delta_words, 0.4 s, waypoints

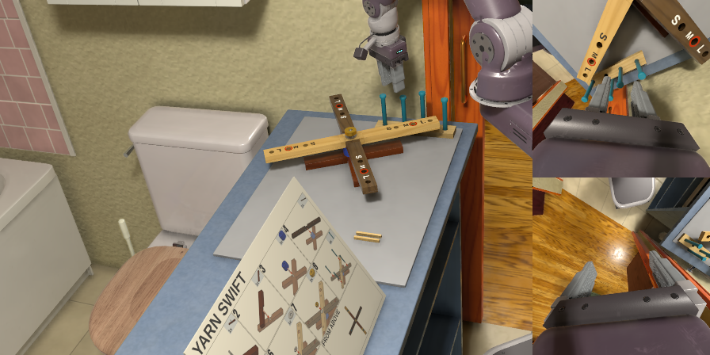R 590 767 1627, 0 100 0, -96 0 -30, 94. L 172 913 1654, 8 100 5, -49 -1 87, 38. Base. Camera 1078, -9 57 82, 99 16 0

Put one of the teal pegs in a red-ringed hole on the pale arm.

R right 0 L right 25 down 22 away 17 ccw 6 tipright 1 B500500500
